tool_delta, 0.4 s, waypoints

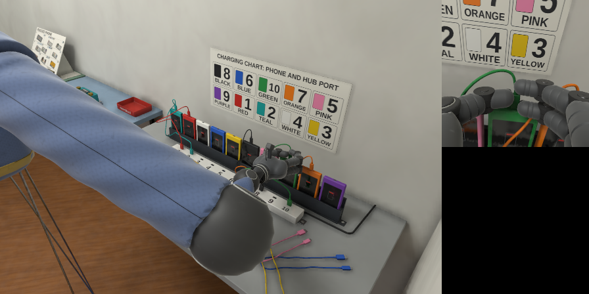R 246 631 931, 64 14 76, 77 -6 -64, 2, tips 0 -14 159, 15 8 161, -15 14 161. Base. Camera 1661, 0 54 84, 100 -1 0

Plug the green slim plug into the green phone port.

R498499500500499499514t500492500i500512499m500506500 B500500500
